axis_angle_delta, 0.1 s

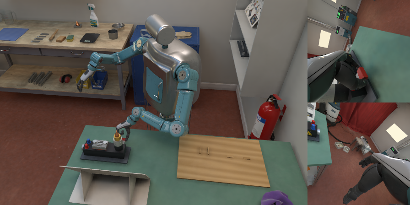R 472 -315 223, 0 0 -100, 100 0 0, 96, tips 15 -12 123, 21 106 124, 4 106 125. L 432 105 54, 26 31 -91, -76 65 0, 21, tips 15 -22 124, 14 -71 125, 7 -45 63. Base. Camera 850 1172 1283, -41 -66 -64, -84 54 -1

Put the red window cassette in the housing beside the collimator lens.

right position: 0.0 0.0 0.0
left position: 1.1 1.3 0.0; rotation: 0.52 0.63 -0.58 0.9; gripper: 0.6; thumb: 0.2 -2.6 -0.8; index: 0.4 2.5 -0.8; middle: 0.0 0.0 0.0
